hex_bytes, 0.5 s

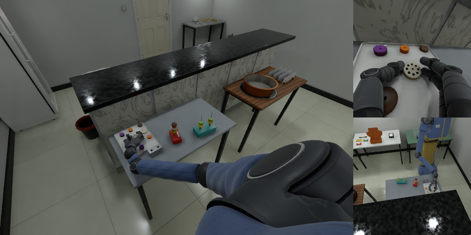R -324 929 809, -16 41 90, 94 -20 26, 38, tips 0 -30 176, 15 28 177, -15 34 178. Base. Head -38 42. Camera 955, 0 67 74, 100 0 0

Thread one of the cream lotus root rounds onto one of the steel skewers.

93389A78B800800800D7B8007EE8158008117FB80080D7FF800800800800800
